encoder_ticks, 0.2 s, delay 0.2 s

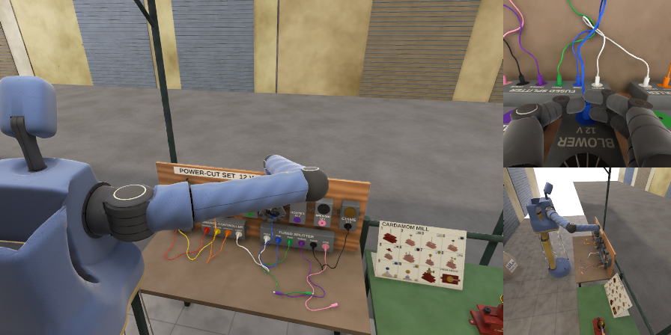R joints 88 67 -104 94 -69 -7 35, 738 -594 204, 11 -3 -99, 15 99 -1, 1, tips 0 -14 159, 15 4 161, -15 14 161. Torso joints 915. Base. Camera -585 -668 1197, 88 12 -46, 13 -99 -1
3044,2812,869,3114,1259,1973,2442,1,0,-14,159,15,4,161,-15,14,161,915,0,0,2048

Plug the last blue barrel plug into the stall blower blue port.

3042,2813,873,3115,1257,1973,2442,0,0,2,149,15,-9,153,-15,1,154,915,0,0,2049
